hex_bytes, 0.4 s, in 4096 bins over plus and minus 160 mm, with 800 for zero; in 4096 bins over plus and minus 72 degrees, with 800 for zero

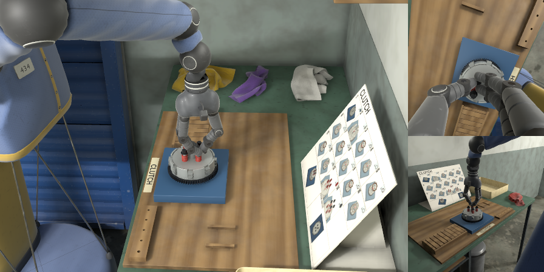R -36 874 1259, 1 100 0, -99 1 -16, 0, tips 0 -10 176, 15 6 176, -15 10 178. Base. Camera 1805, -2 56 83, 100 3 0

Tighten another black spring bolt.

82780D80B7F87FBCB2FFF800800800800800800800800800800800800
